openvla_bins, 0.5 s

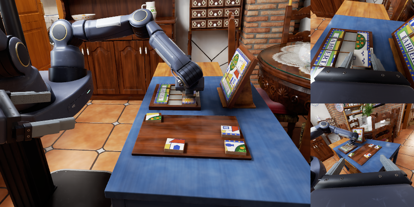R -195 11 465, 73 -9 68, 64 41 -64, 110. L 148 -61 1042, 13 18 98, 99 1 -13, 55. Base. Camera 435, -5 -91 -41

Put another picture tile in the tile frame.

128 128 128 128 128 128 255 130 140 133 128 128 128 106 128 128 128
